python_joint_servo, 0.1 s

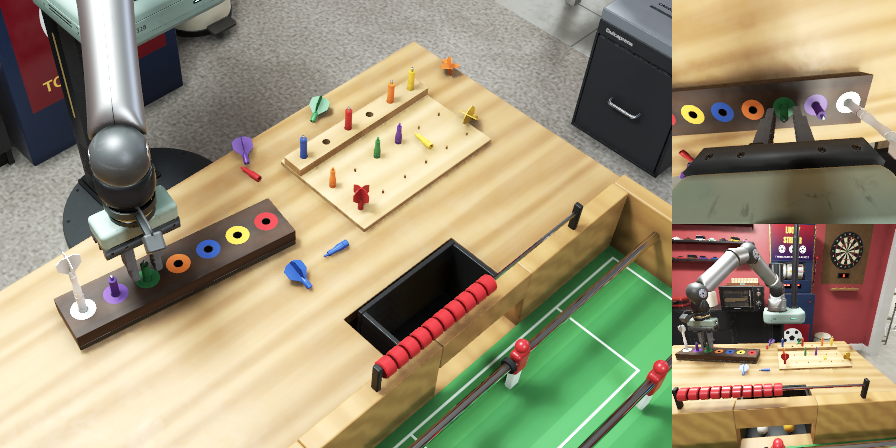R joints 29 54 -5 72 5 55 -25, 590 -335 63, 0 0 -100, -16 -99 0, 24. Torso joints 517. Base. Camera 1377 -716 1130, -47 45 -76, 68 73 1
arm.servo_j([0.498, 0.938, -0.087, 1.249, 0.084, 0.961, -0.441])
arm.gripper.move(0.024)
torso.move(0.517)
base.move(0.000, 0.000, 0.000)

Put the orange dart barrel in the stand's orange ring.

arm.servo_j([0.497, 0.925, -0.087, 1.249, 0.083, 0.973, -0.441])
